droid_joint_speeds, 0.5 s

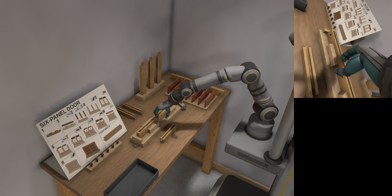R joints -39 24 -5 91 -5 25 0, 513 311 102, 11 -6 -99, 80 59 5, 33, tips 13 16 105, 18 62 105, 3 62 105. Torso joints 491. Base. Camera -74 1251 979, 49 -67 -56, -81 -59 0

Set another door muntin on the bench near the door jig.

[0.63, 0.24, 0.58, -0.41, 0.31, 0.26, -1.15, 0.59, 0.000, 0.000, 0.000, 0.000, 0.000, 0.000, 0.000, 0.000, 0.000, 0.000, 0.000, 0.000, 0.000]
